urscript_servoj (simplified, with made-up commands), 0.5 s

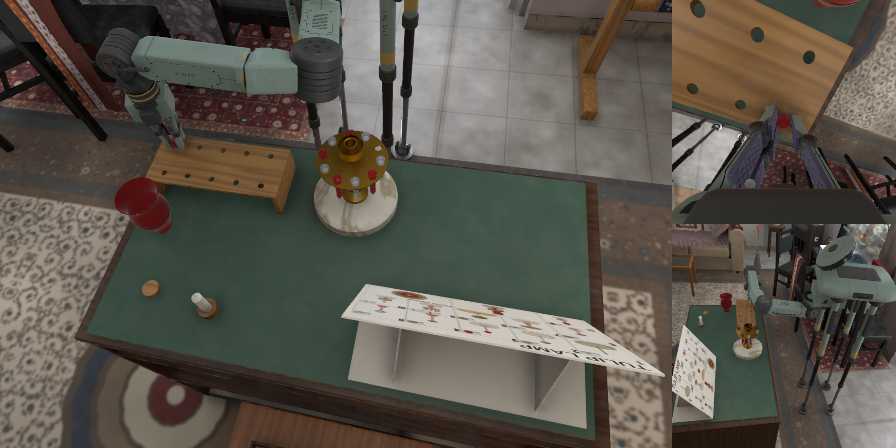R joints -31 105 80 106 73 95 72, 650 -197 107, 0 0 -100, 50 -87 1, 17. Torso joints 610. Base. Camera 1121 472 920, -41 -25 -88, -37 93 -9
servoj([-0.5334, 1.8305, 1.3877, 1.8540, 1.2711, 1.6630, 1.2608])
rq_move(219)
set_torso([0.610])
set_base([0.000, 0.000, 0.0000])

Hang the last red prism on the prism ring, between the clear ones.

servoj([-0.5302, 1.8563, 1.3565, 1.8297, 1.2397, 1.6911, 1.2688])
rq_move(226)
